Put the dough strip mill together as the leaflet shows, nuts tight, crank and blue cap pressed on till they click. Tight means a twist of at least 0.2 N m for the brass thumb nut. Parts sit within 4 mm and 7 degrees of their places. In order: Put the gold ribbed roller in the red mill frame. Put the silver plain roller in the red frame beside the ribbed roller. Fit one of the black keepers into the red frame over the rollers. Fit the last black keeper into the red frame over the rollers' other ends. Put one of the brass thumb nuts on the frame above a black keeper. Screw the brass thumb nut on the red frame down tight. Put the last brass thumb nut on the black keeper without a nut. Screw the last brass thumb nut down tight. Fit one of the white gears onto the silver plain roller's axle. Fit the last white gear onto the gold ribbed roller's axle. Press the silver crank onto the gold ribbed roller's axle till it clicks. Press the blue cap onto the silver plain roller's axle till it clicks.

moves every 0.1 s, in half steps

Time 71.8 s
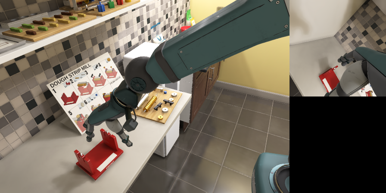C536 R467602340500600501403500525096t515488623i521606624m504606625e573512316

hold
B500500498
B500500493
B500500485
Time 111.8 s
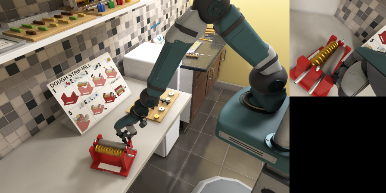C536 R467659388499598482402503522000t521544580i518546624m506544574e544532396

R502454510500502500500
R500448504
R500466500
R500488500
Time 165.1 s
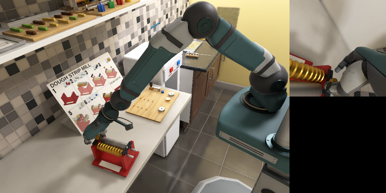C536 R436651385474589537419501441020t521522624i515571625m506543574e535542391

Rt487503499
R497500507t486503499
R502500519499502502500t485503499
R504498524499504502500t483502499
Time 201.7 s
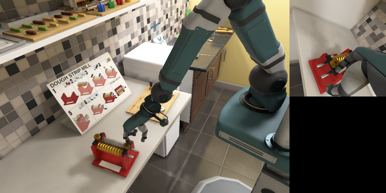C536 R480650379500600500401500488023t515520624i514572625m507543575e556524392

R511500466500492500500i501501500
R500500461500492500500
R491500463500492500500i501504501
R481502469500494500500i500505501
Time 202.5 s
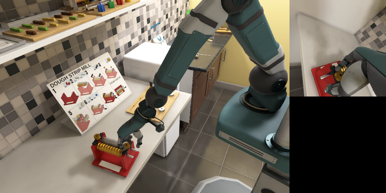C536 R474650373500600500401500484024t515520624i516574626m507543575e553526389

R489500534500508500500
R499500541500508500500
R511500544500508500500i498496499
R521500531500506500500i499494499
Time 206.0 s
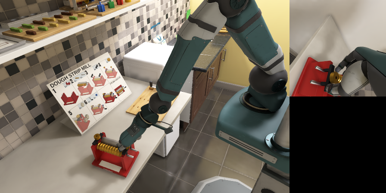C536 R471651374470590533425500434020t515522624i515571625m507543575e551527388

Rt500505500i500495500
Rt500504500i500495500
Rt500504500i500495500
Rt500504500i500495500
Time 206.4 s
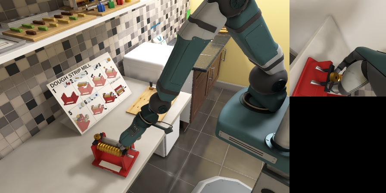C536 R471651374470590533425500434013t515527625i515566626m507543575e551527388

Rt500504500i500499500
Rt500508498i501491498m500500499
Rt502518494i503482494m500500497
Rt503525491i505475490
R499498502495506496500m500500497
R497498503485518489500t503525491i503475490m500500497
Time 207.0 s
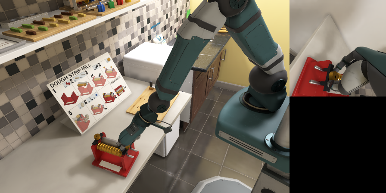C536 R470651375472590533424500435009t517530624i519564625m507544571e551527388

R498500499479528484500m500500497
R498498499475534482500m500500497
R499498502473538483500
R499498502471540487500t504525491m500500497
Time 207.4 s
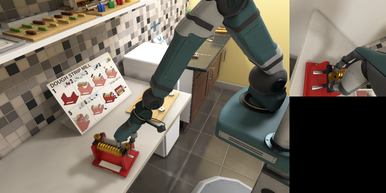C536 R470651375491598518409499459009t513529624i521563625m507544568e551527389

R498498504472540489500t506526491m500500497
R500498504472540489500t508526491m500500497
R499500506473542492500t510526491m500501497
R500500509471542496500
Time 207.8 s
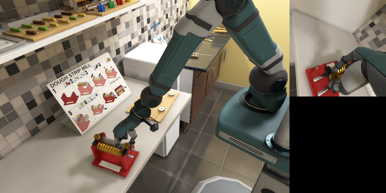C536 R470651375500600498401500489008t513531624i523563625m507544564e551527390

R500500509472542498500t510522492i497478491
R500500511471540500500t510524491i497475489
R501502512471540502500
R505502513471540506500i499476490
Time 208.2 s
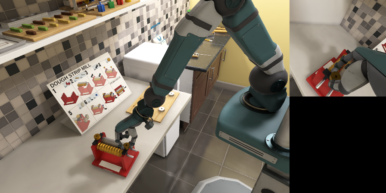C536 R471651375497598480401500515007t515531624i523562625m507545563e551527391

R504502511470536508500t510524491i497475489
R504502511473532507500
R507502514480524504500i501476490
R509500515490512502500i504478491
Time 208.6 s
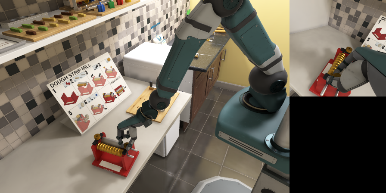C536 R470651374485592463407500537001t525537623i517561625m507545563e550528392

Rt494518493i504478491
hold
Rt492518492i502477490
Rt495519492i501479491
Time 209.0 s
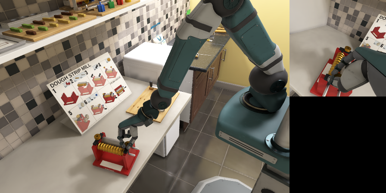C536 R471651375484591462408500538000t521538622i522555624m507545563e550528392

R503500508
Ri499483492
Rt499507497i502493497
Rt500488504i503504501m500500502
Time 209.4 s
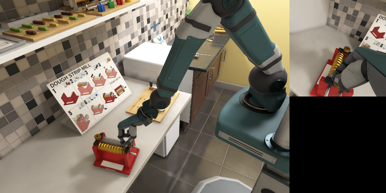C536 R470651376484591462408500538000t521548619i517552623m507545563e550528392

Rt497476505i501517502m500498504
R505500502t495473505i499522502m500498507
Rt491472504i497515502m500499507
Ri498505501m500501506
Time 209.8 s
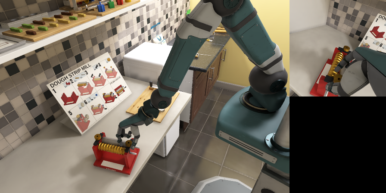C536 R471651376484591462408500539023t515519624i517572625m507543571e550528392

Rt498498500i498499500m499501504
Rt501505500
R499498497508490497500t501506500
R497498497520476494500m500500501
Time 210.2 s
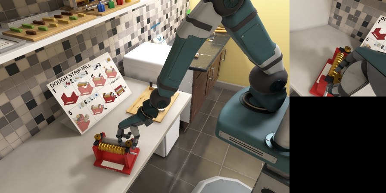C536 R471651376488593466406500533021t515522624i515571625m506543573e550528392

R495498496530464492500
R495496496538454493500
R496496494542446495500
R499498493543442497500
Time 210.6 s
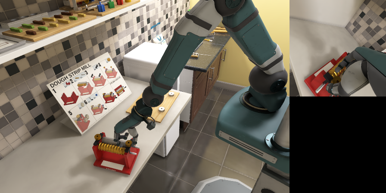C536 R470651376500600492400500498020t515522624i515571625m506543574e551527391

R500500491542440504500
R502500490542438510500
R504500491540440514500t499501500
R503500493538444517500
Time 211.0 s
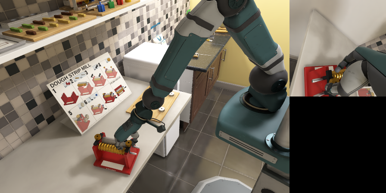C536 R471651375489597522411500454021t518521625i515571625m506543574e551527389

R504502495535452520500
R504502495528462521500t495503499
R502502496518476515500t492503499
R496500498508490506500t491502499
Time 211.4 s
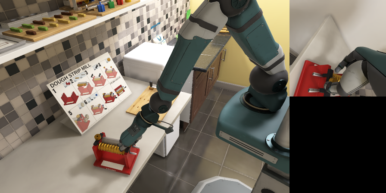C536 R472651374471590533425500434020t521522624i515571625m506543574e552527388

Rt489502499
Rt488502500
R496500500499500502500t487503500
R497500507t486503499
R501500518499504502500t485503499
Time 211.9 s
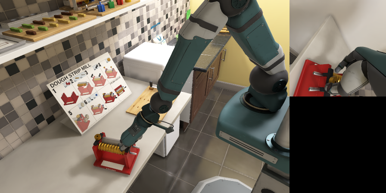C536 R472651375471589534425500434022t514521625i515571625m506543574e552527388

R501500516t491505498
R502500505t498504499
Rt506499500
Rt508498501
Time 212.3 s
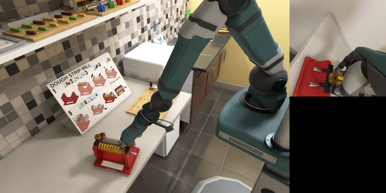C536 R472651377471589534424500435017t508525623i515571625m506543574e552527389

Rt507499501
Rt504504501i500496500
hold
Rt501500500i500496500
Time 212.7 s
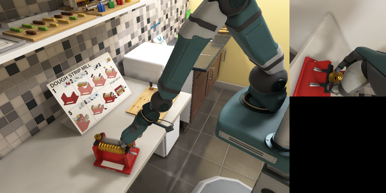C536 R472651377471589534424500435016t514525625i515569625m506543574e552527389

Ri500496500
R500500500i500496500
Ri500496500
Ri500496500
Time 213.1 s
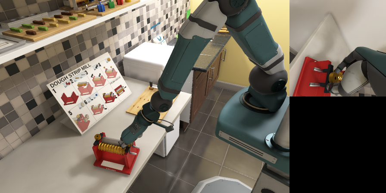C536 R472651377471589534424500435015t515524624i516564625m506543574e552527389

Ri500496500
Rt500502500i500499500
Rt501512498i501490497m500500498
Rt502521494i503481493m500500497
Rt502522493i504479491m500500497
R499498502494508495500t502523493i504478491m500500497
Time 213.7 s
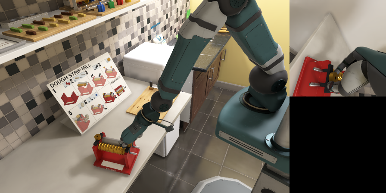C536 R472651377471589534424500435011t516527624i516562625m506543572e552527389

R497498503485520489500t502524492i504476490m500500497
R497498503478530486500t501525492i503475490m500500497
R496496505474534484500m500500497
R495496506474538486500t504525492m500500497
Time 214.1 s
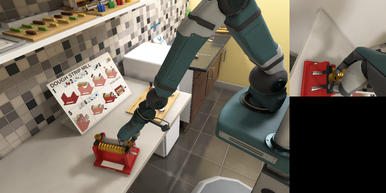C536 R472651377486596524413500452010t513527624i516561625m506544568e552527390

R497498507473540488500
R498498510472540489500t507526491i504477490m500500497
R500498511473542492500
R500498511472542494500
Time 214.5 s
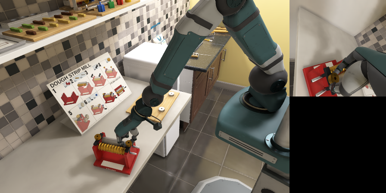C536 R471651378498600506402500480010t509527624i517560625m506544565e551527391

R501500512471542496500t511526491m500501498
R503500512472540498500
R504500511471540500500t515525492
R506502511472538503500
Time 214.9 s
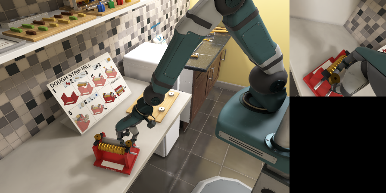C536 R471651378499599488400500506009t505529623i518560625m506545563e551527392

R506502511474534504500t519525492
R506502511481524502500
R504502511490512502500t522524492
hold
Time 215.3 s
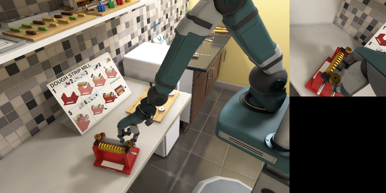C536 R471651378493596473403500526008t504530622i518560625m506545563e551527393

R503502508500502500500t523525492
Rt520524492i502477490
R501500498t508511498i501489497
Rt495499499i501500500
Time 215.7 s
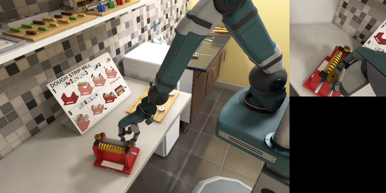C536 R472651379492596473404500527008t509530623i518561626m506545563e551527393

R500500496t495497500i500502500
Rt497495500i501504500
Rt503492501i500507500m500499503
Rt506495501i498508499m500499507
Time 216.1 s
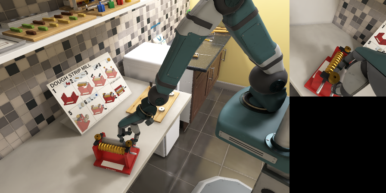C536 R472651378492596473404500527015t505525623i518566626m506544563e551527393

R499500502t508497501i498505499m500498507
Rt506500501i498501500m500500506
R500498500507490499500m500500505
R499498497520474496500t502500500
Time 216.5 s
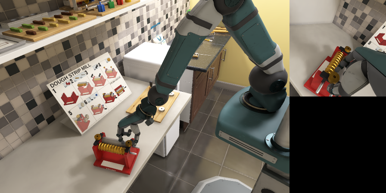C536 R472651379493597475403500524020t513523624i515571625m506543572e551527393

R496498494533458495500t502500500
R497498492541444497500m500501501
R500498491545438503500
R502498490544436509500
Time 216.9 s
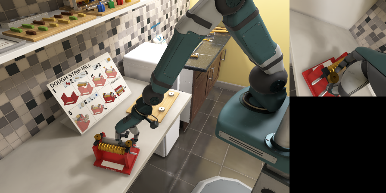C536 R471651378500600498400500492020t515523624i515571626m506543574e551527391

R504500491543438513500
R504502491541442516500
R506502492537448519500
R507502494531458519500
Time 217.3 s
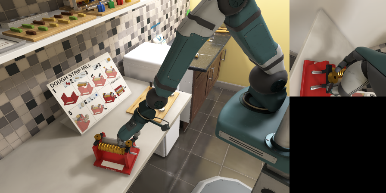C536 R472651378480594529417500445020t515523624i515571626m506544574e552527389

R504500495520474514500
R503502499508490506500
hold
R500500500
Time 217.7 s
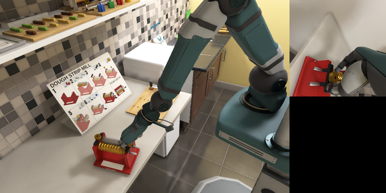C536 R472651378471589534424500435020t515523624i515571626m506544574e552527389

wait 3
R500500500500500500500
hold
hold
R503498499
R507498499
hold
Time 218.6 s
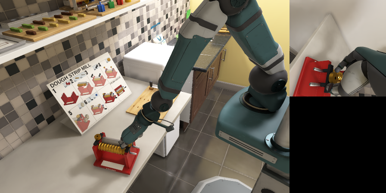C536 R472651377471590534424500435020t515523624i515571626m506544574e552526389

hold
hold
Rt500505500i500494500
hold
Ri500494500
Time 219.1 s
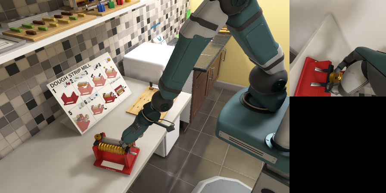C536 R473651377471590534424500435015t515526624i515567626m506544574e552526389

Rt500504500i500494500
Rt500499500i500498499
Rt500509498i501489497m500500499
Rt501519494i503480493m500500497
Rt502525491i504474490
R499500502495506496500m500500497
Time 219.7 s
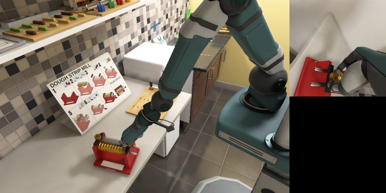C536 R473651377471590534424500435010t516529624i515564625m506544572e552526389

R497498503485518489500t502524492i505474490m500500497
R497498503478528486500m500500497
R496498505474534484500m500500497
R498498505474538486500
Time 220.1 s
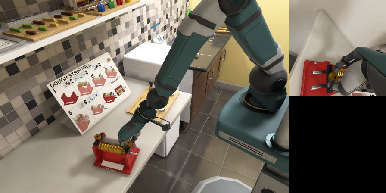C536 R472650378486596525413499451010t515529624i522563626m506544568e552526390

R498500504473538488500t503525491i498475489m500500497
R500500504473540488500
R500500504472540489500t506525491i496475489m500500497
R501500503472540494500
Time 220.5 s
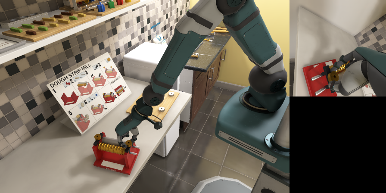C536 R472651378499600506402500480008t513530624i526561626m506544565e552527391

R503500503473540497500t508524491m500501498
R503500503472540498500t511524491i495475488
R503500503471538502500
R504500506472536503500t515523492
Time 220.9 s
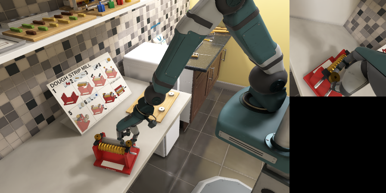C536 R472651378498599485400499509009t507530623i515563625m506545563e552527392

R506502511474534504500t518525491i504477491
R508502512481526502500
Rt520525491
hold
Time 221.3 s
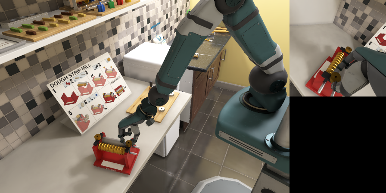C536 R472651378493596473403500526009t507531623i517564626m507545563e552527392

R503500508500502500500t520524492i502475490
hold
Rt511512497i502487496
Rt500501500i501500500
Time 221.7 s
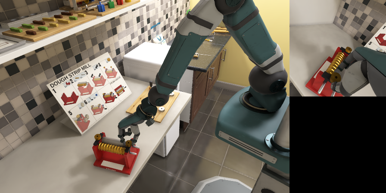C536 R472651377493596473403500526009t507530623i515564626m507545563e552526392

Rt500498500i501502500
Rt500496500i501503500
Rt503491500i501507499m500499503
Rt505492501i500507499m500499507
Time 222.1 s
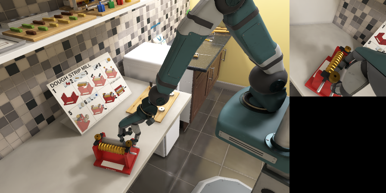C536 R473651378493596473404500527016t507526623i517569626m507545564e552526393

Rt506495501m500498507
R500500500t505498501i498501500m500500506
R500490500m500500505
R500470500
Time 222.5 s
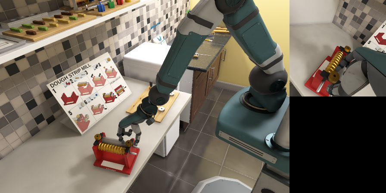C536 R473651379493596473404500527023t513521624i516574625m507543571e552526393

R510462518504498502500t501500500
R522472547512496503500
R534490579518494504500
R544508601524494504500
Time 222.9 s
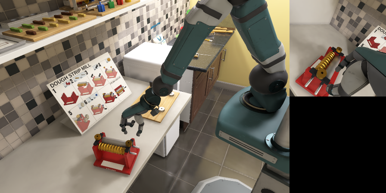C536 R476644386491597478403497525023t514521624i515573625m507543574e559522396

R550520613529494504500
R553526616531496505500
R552530618531496503500
R552530618532498501500
